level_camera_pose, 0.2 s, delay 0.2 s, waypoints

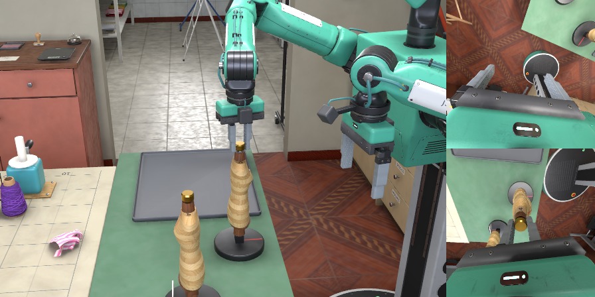R 37 582 1214, 0 100 0, 95 0 32, 27. L 256 487 879, 0 100 0, -26 0 97, 110. Base. Camera 1714, 0 44 90, 100 1 0
R509646554500600500595500532027 L564622470500600500474500597110 B500500500

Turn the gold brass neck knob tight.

R509646553500600500595500532035
